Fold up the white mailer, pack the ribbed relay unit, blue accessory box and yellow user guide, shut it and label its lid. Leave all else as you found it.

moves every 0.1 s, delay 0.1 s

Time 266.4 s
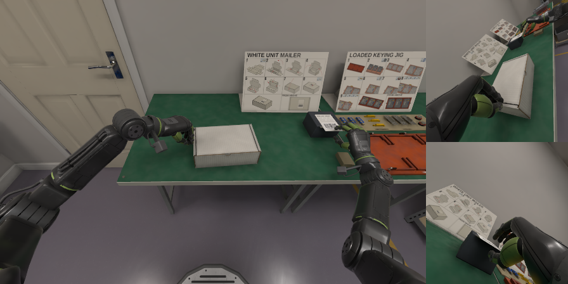C547 R636628384498548588499412548026t515526624i521566626m504567625r487567622l473569609e595616272 L484613356521596518429528436000t514458624i522448626m504449625r488449621l473447609e404597282 E500547

R500500514501500500500t500504500i500498500m500497500r500498500l500497500
R500499511t500501500m500499500
R500498511t500506499i500497499m500498500
R499497507t499500500i500499500m499500500
R499498502t500504499i500498499m500499499
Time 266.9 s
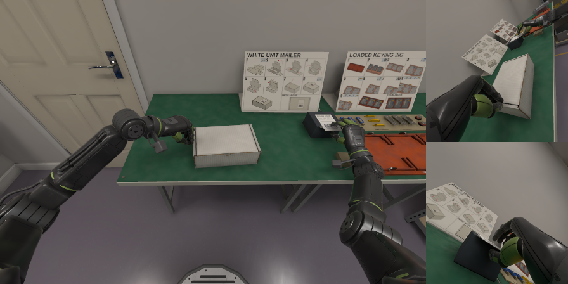C547 R636629390498547588499412547019t515530624i521562625m504565625r487565622l473566609e596610280 L484613356521596518429528436000t514458624i522448626m504449625r488449621l473447609e404597282 E500547

Rt500499501i500501500m500499500
Rt500501500i500499500r500494500l500495500
Rt500499501i500501501r500497500l500497500
Rt500504500i500496500m500495500r500494500l500495500
Ri500495500r500494500l500495500
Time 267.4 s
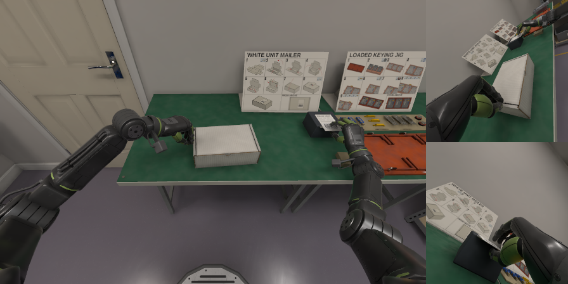C547 R636629390498547588499412547017t515530624i521562625m504563625r487560622l473562609e596610280 L484613356521596518429528436000t514458624i522448626m504449625r488449621l473447609e404597282 E500547

R499498499t500505500i500495500m500495500r500494500l500495500
Rt500504500i500495500m500495500r500494499l500495500
Rt500504500i500495500m500495500r500495499l500495500 Li499503499
Rt500504500i500495500m500495500l500496500
Rt500504500i500495500m500495500l500497500
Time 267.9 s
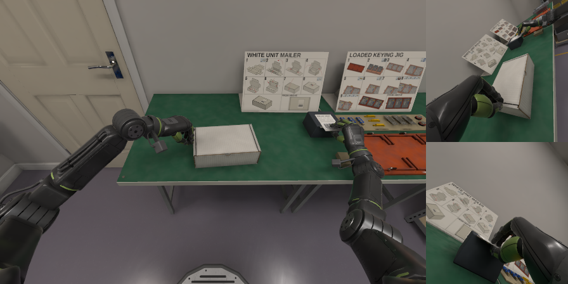C547 R636629390498547588499412547002t515537624i521554626m504555625r487552621l473554609e596610280 L484613356521596518429528436000t514458624i521448626m504449625r488449621l473447609e404597282 E500547

Rt500505500i500499500m500495500
Rt500503499i500497499m500500499l500496500
Rt500507497i500495497m500499498
Rt501508497i500494497
Ri499494498m500497499
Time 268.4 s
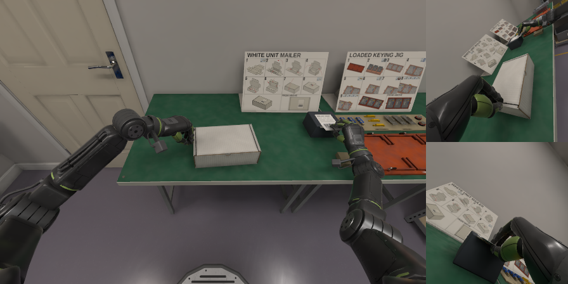C547 R636628391498547588499412547000t515539624i521553625m504554625r487552621l473550609e596610280 L484613356521596518429528436000t514458624i521448626m504449625r488449621l473447609e404597282 E500547

Rr501499500l500499500
hold
hold
Ri500494498
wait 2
R500495495
R499491491499500500500
R499486487497500500500
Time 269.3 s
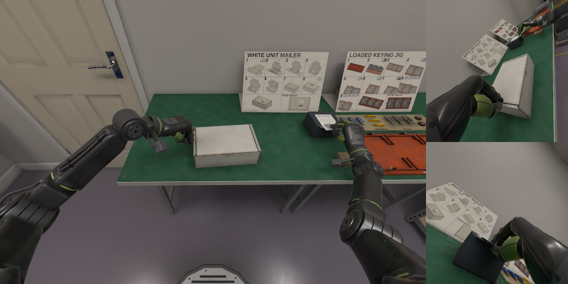C547 R636628390498547588499412547000t515540624i521552626m503553625r488552622l473549609e596612277 L484613356521596518429527435000t514458624i521448626m504449625r488449621l473447609e404597282 E500547

R499480484495500499500
R500474485491500499500
R499470486487499500500
R499467487485499501500
R497467488485499501500
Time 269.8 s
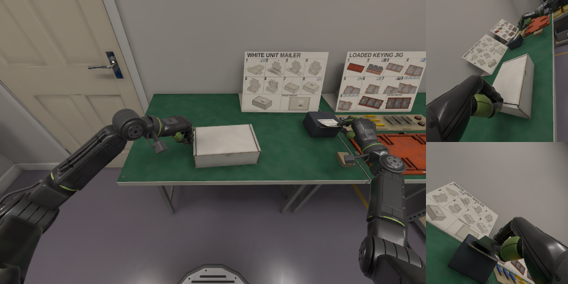C547 R637616382498562579498421562000t515540624i521552626m504553625r488551621l473549609e610611262 L484613356521596518429528436000t514458624i521448626m504449625r488449621l473447609e404597282 E500547

R496464489484499500500e538467487
R497459489481500500500e529466500
R500467492485501501500
R501485495 Li500503499
hold
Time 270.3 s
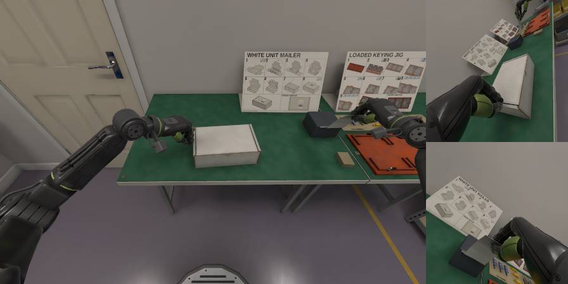C547 R637600377499581559498441581000t515540624i521552626m504553625r488551621l473549609e624597259 L484613356521596518429528436000t514458624i521448626m504449625r488449621l473447609e404597282 E500547

hold
hold
hold
R475496496499500500500
R452495493498499500500
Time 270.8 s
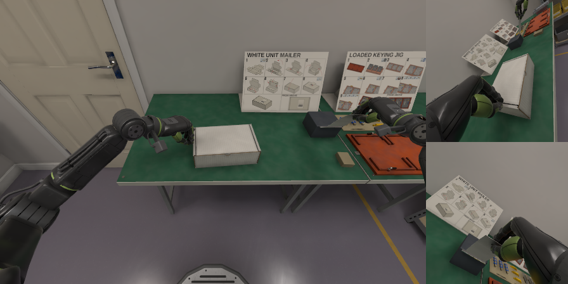C547 R636600377498581558498441581000t515540624i521552626m504553625r488551621l473549609e623598258 L484613356521596518429528436000t514458624i521448626m504449625r488449621l473447609e404597282 E500547

R443495492498499500500
R443494492498499500500
R444494492497499500500
R445494492i499494498m501497499e481516511
R445494493498499500500e479516514
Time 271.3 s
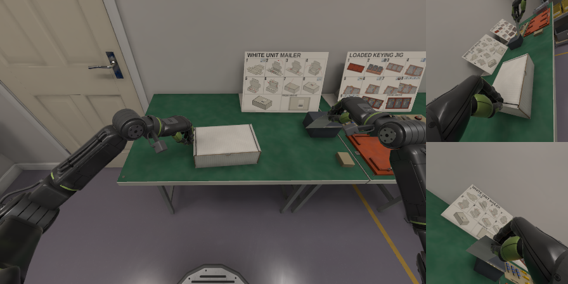C547 R606598373498584555497445583000t515540624i521552626m504553625r488551621l473549609e616606260 L484613356521596518429528436000t514458624i521448626m504449625r488449621l473447609e404597282 E500547

R448495493498499500500e480513515
R467496495
R488498497499499500500
hold
hold
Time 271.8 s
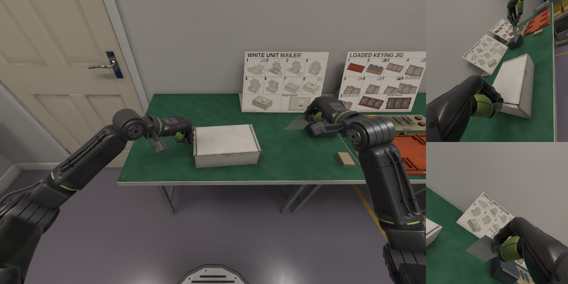C547 R589596370498585553496447585000t515540624i521551626m504552625r488551621l473549609e611609264 L484613356521596518429528436000t514458624i521448626m504449625r488449621l473447609e405597282 E500547

hold
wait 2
R500498499
hold
R500499499
hold
